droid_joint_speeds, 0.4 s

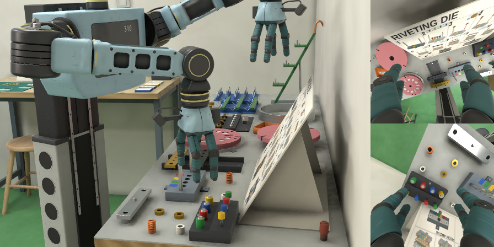R joints 93 47 -100 98 -89 83 90, 494 -206 952, 0 0 -100, -77 64 0, 91, tips 19 -53 131, 19 54 132, -19 54 132, -19 -54 132. L joints 120 32 -102 82 -66 97 -41, 508 150 1150, 0 0 -100, 0 -100 0, 112, tips 19 66 131, 19 -66 131, -19 -66 131, -19 66 131. Torso joints 716. Base. Camera 1009 -1029 1302, -53 81 -25, 84 54 -4

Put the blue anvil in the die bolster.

[-0.04, -0.01, -0.02, -0.01, -0.03, -0.04, 0.00, 0.50, 0.000, 0.039, 0.000, 0.000, -0.036, 0.001, 0.000, -0.036, 0.001, 0.000, 0.034, 0.001, 0.00, 0.00, 0.00, 0.00, 0.00, 0.00, 0.00, 0.00, 0.000, 0.000, 0.000, 0.000, 0.000, 0.000, 0.000, 0.000, 0.000, 0.000, 0.000, 0.000, 0.000, 0.000, 0.000, 0.000]
